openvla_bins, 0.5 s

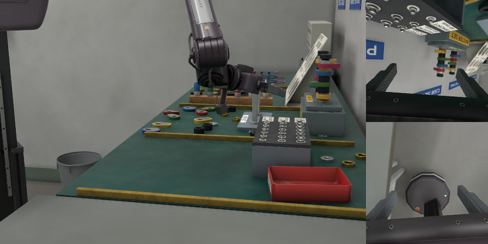R -486 118 858, 1 97 23, -99 4 -12, 110. L 235 -90 1333, 81 19 56, -53 -19 83, 109. Base. Camera 1311, -1 -97 -23

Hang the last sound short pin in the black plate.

128 128 128 128 128 128 255 128 129 127 128 128 128 255 128 128 128
